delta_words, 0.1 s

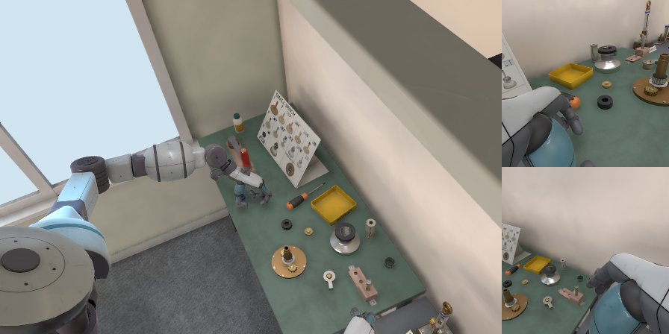R 51 1122 370, -30 88 37, 78 0 63, 119, tips 21 -14 152, 30 130 154, 6 130 155. L -194 1405 964, 2 91 -41, -100 0 -3, 27, tips 25 -25 134, 25 -91 136, 9 -55 93. Camera 1438, -11 77 63, 99 15 0

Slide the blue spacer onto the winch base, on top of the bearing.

R right 0 tipaway 0t500500500 L left 35 away 37 ccw 1 close 1t500500500i500500500m500500500
